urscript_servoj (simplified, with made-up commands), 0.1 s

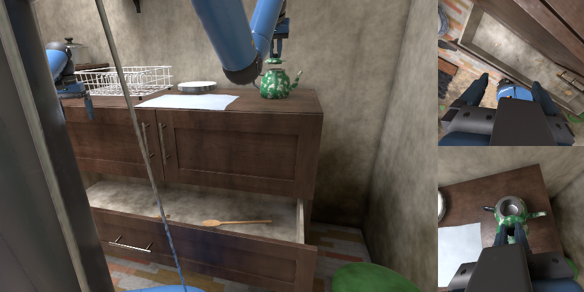R joints 35 35 100 6 -103 -8, 581 -549 982, 50 -23 -83, -42 -91 0, 19. L joints 0 25 87 1 -110 0, 574 215 790, 4 -1 -100, -1 -100 1, 94. Torso joints 571. Base. Camera -373 -218 1010, 92 -10 -38, -12 -99 -4
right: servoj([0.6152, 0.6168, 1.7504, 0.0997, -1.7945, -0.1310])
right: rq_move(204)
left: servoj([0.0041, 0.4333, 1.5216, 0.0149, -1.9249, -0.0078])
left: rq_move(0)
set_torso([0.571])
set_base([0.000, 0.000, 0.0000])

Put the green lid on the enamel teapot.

right: servoj([0.6013, 0.7209, 1.5678, 0.0896, -1.7040, -0.1198])
right: rq_move(255)
left: servoj([0.0044, 0.4329, 1.5226, 0.0152, -1.9255, -0.0080])
set_base([0.000, 0.000, 0.0001])
